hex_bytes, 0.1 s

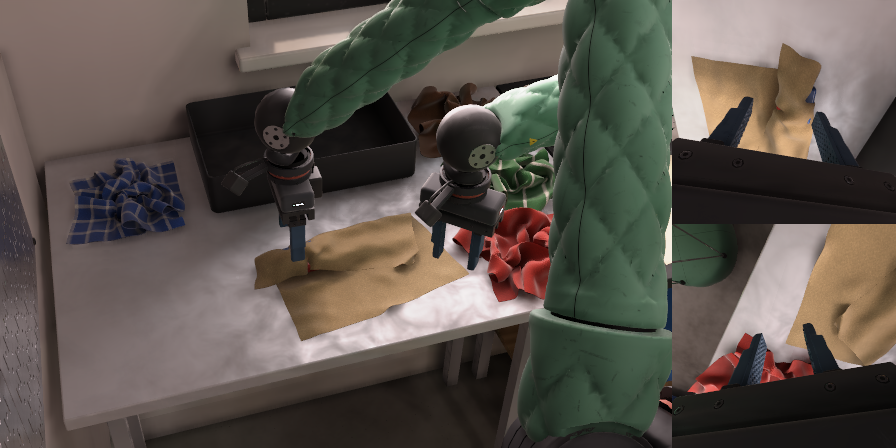R 176 860 917, 0 100 0, -88 0 47, 44. L -67 861 959, -1 100 0, -26 0 96, 69. Camera 943, 0 66 75, 100 0 0

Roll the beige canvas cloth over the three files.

7D280A8188018007BE99D83D7F78178017FE89B655
